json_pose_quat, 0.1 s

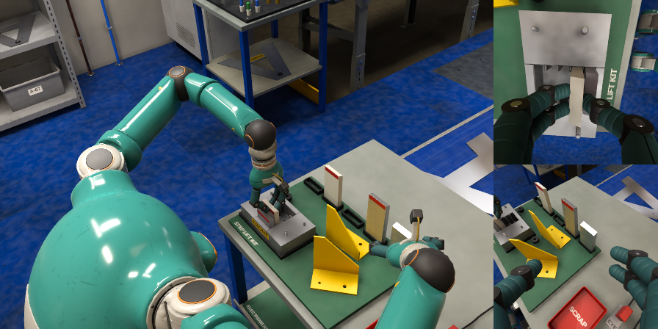R 471 -303 256, 49 59 -64, 78 -63 0, 76, tips 0 -47 145, 12 47 147, -12 46 147. L 410 77 107, 4 -1 -100, -100 0 -4, 7, tips 0 13 145, 12 -12 147, -12 -12 146. Base. Camera -90 -722 1038, 37 67 -64, 84 -54 -8
{"right": {"position": [0.471, -0.303, 0.256], "rotation": [0.181, -0.817, -0.390, -0.384], "gripper": 0.076, "thumb": [0.000, -0.047, 0.145], "index": [0.012, 0.047, 0.147], "middle": [-0.012, 0.046, 0.147]}, "left": {"position": [0.410, 0.077, 0.107], "rotation": [0.010, -0.706, 0.708, -0.019], "gripper": 0.007, "thumb": [0.000, 0.013, 0.145], "index": [0.012, -0.012, 0.147], "middle": [-0.012, -0.012, 0.146]}, "base": [0.000, 0.000, 0.000]}

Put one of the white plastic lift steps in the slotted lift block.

{"right": {"position": [0.483, -0.294, 0.250], "rotation": [0.176, -0.819, -0.412, -0.359], "gripper": 0.059, "thumb": [0.000, -0.037, 0.145], "index": [0.012, 0.037, 0.147], "middle": [-0.012, 0.037, 0.147]}, "left": {"position": [0.410, 0.078, 0.107], "rotation": [0.009, -0.705, 0.709, -0.018], "gripper": 0.000, "thumb": [0.000, 0.005, 0.142], "index": [0.012, -0.005, 0.144], "middle": [-0.012, -0.005, 0.144]}}
